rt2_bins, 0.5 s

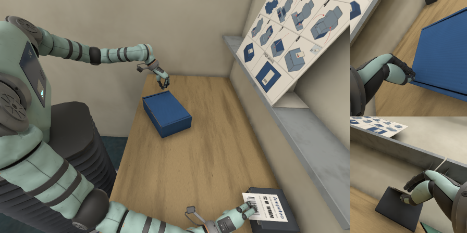R 524 -539 876, 91 6 -40, 40 -25 88, 16, tips 13 25 104, 18 52 105, 4 56 105. L 556 111 924, 0 0 -100, -74 67 0, 0, tips 12 -35 104, 19 -42 106, 3 -42 104. Base. Camera 238 -569 1405, 37 63 -68, 87 -48 3

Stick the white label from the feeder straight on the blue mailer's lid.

0 128 128 128 128 128 128 245 128 133 128 128 122 128 128 120 127 128 128 128 128 128 128 255 128 128 128 128 128 128 128 128 128 128 128 128
